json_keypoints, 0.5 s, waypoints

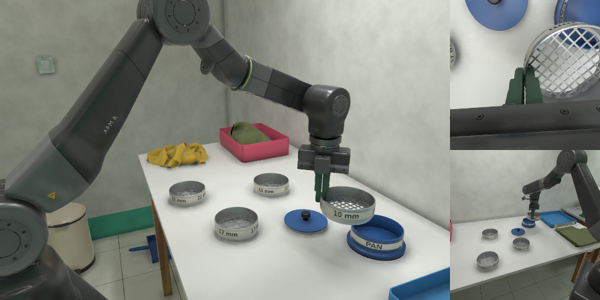R 627 -268 143, -1 1 -100, 33 -94 -1, 2. Base. Camera -54 -565 520, 71 62 -33, 64 -76 -5
{"arm": {"points": [628.2, -269.1, 263.0, 623.2, -257.6, 143.1, 630.6, -278.7, 142.9]}, "base": [0.0, 0.0, 0.000]}

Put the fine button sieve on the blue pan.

{"arm": {"points": [704.4, -318.8, 235.2, 700.6, -309.0, 115.2, 707.3, -328.1, 115.1]}}
